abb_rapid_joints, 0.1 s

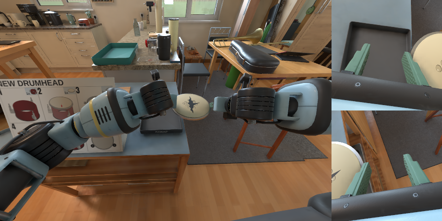R joints 129 60 -98 132 -137 86 90, 540 -284 142, 71 -20 -67, -26 -97 1, 60. L joints 106 9 -72 100 -150 92 66, 598 -46 141, 73 -13 -68, -19 -98 -2, 59. Torso joints 330. Base. Head -8 44. Camera 220 -11 455, 72 -9 -69, -13 -99 0
T_ROB_R: MoveAbsJ [129.1,60.1,-97.7,132.2,-136.5,85.5,90.0], vmax, fine, tool0;
T_ROB_R: g_MoveTo 59.9;
T_ROB_L: MoveAbsJ [105.6,8.7,-71.8,99.9,-150.0,92.0,66.4], vmax, fine, tool0;
T_ROB_L: g_MoveTo 59.0;
Set_torso [330.1];
Set_base [0.0,0.0,0.0];
Set_head [-7.5,43.8];

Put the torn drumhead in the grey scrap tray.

T_ROB_R: MoveAbsJ [129.0,59.7,-97.4,132.4,-136.5,84.3,90.3], vmax, fine, tool0;
T_ROB_R: g_MoveTo 62.4;
T_ROB_L: MoveAbsJ [105.4,8.2,-71.6,100.2,-149.6,91.0,66.5], vmax, fine, tool0;
T_ROB_L: g_MoveTo 61.6;
Set_base [3.6,-3.5,0.4];
